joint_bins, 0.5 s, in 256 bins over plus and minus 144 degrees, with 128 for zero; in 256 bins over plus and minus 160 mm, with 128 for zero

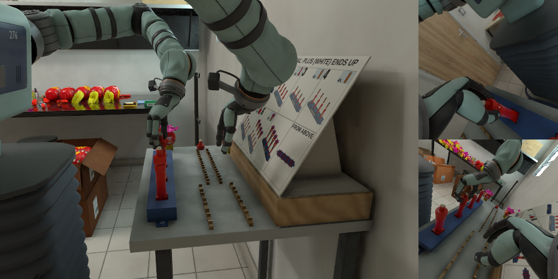R joints 111 43 -121 76 -25 59 92, 519 -70 932, -24 1 -97, 4 100 0, 30, tips 13 18 105, 18 60 105, 4 61 105. L joints 102 54 -103 110 -59 47 100, 389 54 906, 0 0 -100, 44 90 0, 21, tips 13 -23 104, 17 -56 105, 3 -57 105. Torso joints 230. Base. Camera 405 -629 1107, 14 95 -28, 99 -15 0

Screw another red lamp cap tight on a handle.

128 128 128 128 128 128 128 96 128 128 128 128 128 128 128 128 128 130 115 128 113 123 161 79 9 129 122 126 128 132 126 128 130 128 128 128 128 128
